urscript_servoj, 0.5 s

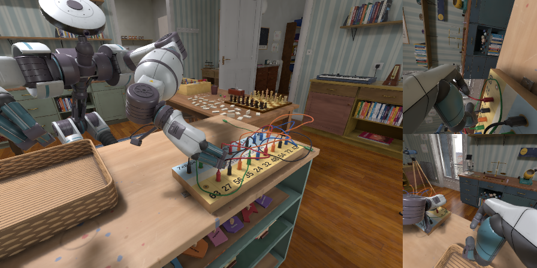R joints 139 77 -92 104 97 -53 40, 764 -385 222, 3 49 -87, 100 -6 0, 11, tips 24 36 133, 26 81 136, 8 54 92. L joints 138 0 -116 69 43 -71 44, 984 -99 105, 42 65 -64, -88 46 -11, 12, tips 24 -36 133, 26 -81 135, 9 -54 94. Torso joints 279. Camera 1193 -467 372, -53 74 -41, 82 58 -2
servoj([2.4183, 1.3474, -1.6097, 1.8153, 1.6954, -0.9294, 0.6979]) # right
rq_move(232) # right
set_thumb([0.024, 0.036, 0.133]) # right
set_index([0.026, 0.081, 0.136]) # right
set_middle([0.008, 0.054, 0.092]) # right
servoj([2.4009, 0.0083, -2.0240, 1.2115, 0.7487, -1.2446, 0.7767]) # left
rq_move(230) # left
set_thumb([0.024, -0.036, 0.133]) # left
set_index([0.026, -0.081, 0.135]) # left
set_middle([0.009, -0.054, 0.094]) # left
set_torso([0.279])

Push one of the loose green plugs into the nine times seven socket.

servoj([2.3777, 1.1775, -1.6149, 1.8610, 1.7392, -0.8557, 0.6974]) # right
set_thumb([0.024, 0.036, 0.134]) # right
set_index([0.025, 0.081, 0.136]) # right
set_middle([0.008, 0.054, 0.093]) # right
servoj([2.5155, 0.2546, -1.8972, 1.4337, 0.9342, -1.2787, 0.7775]) # left
rq_move(231) # left
set_index([0.026, -0.081, 0.136]) # left
set_middle([0.009, -0.054, 0.093]) # left
